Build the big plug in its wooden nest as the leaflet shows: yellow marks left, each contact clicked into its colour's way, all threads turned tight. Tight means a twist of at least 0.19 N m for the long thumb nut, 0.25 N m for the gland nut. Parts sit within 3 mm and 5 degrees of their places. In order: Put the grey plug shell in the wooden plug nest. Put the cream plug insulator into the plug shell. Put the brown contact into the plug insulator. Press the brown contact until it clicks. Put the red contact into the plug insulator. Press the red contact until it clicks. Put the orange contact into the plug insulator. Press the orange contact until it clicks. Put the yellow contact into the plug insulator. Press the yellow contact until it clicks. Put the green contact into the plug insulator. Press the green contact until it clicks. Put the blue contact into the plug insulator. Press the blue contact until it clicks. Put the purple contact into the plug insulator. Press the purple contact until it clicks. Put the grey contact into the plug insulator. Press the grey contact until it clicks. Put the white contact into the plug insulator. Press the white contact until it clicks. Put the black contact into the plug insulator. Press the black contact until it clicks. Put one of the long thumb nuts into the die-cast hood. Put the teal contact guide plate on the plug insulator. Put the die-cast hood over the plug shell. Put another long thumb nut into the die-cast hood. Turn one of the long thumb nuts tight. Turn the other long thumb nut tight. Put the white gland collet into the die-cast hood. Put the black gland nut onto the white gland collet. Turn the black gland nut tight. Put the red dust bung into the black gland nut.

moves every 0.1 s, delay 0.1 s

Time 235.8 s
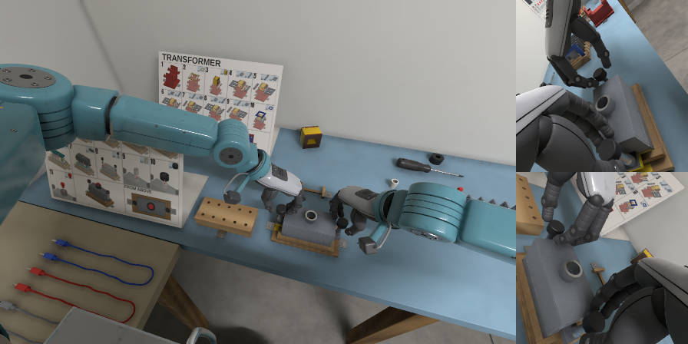C548 R550618316500600501464500593028t515525625i524568625m506568625e619559252 L515618325499600500401499483027t516474624i524432625m506432625e423545316 E515548

R501500500499483500500 L501500501500458500500
R500501500499481500500 L501500502501453500500
R500500500500479500500 L501499501501450500500
R500500500500478500500 L501499500501447500500e534522501
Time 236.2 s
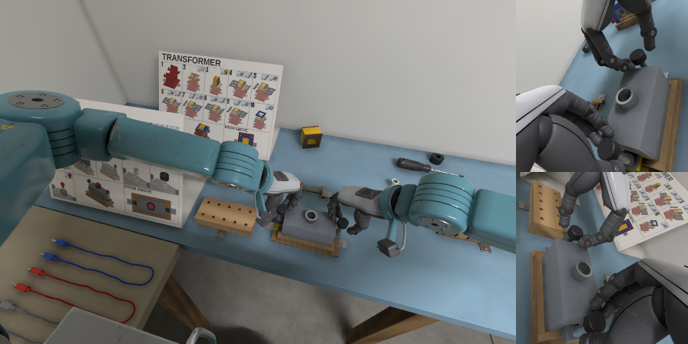C548 R550617316500600500438500578028t515525625i524568625m506568625e621554253 L515617326499600499437499422027t516474624i524432625m506432625e428555315 E515548

R501500500500477500500 L501500500501446500500
R500500500500481500500 L501500501501454500500
R500500500500490500500 L500500500500475500500
L500500499500492501500
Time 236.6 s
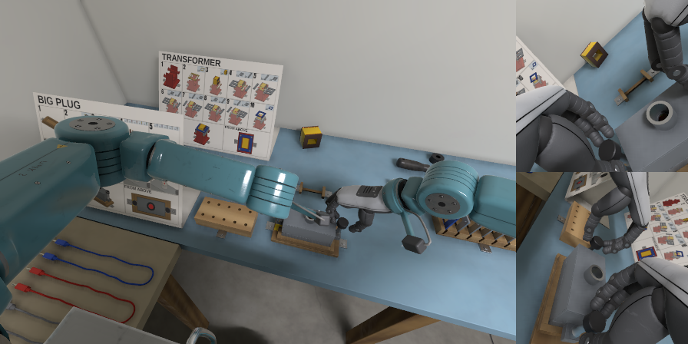C548 R550618316500600500421500561028t515525625i524568625m506568625e620552254 L515617326501600500492500400027t516474624i524432625m506432625e441563315 E515548

R499499500500499500500
L500501500
hold
Lt500496500i500504500m500503500
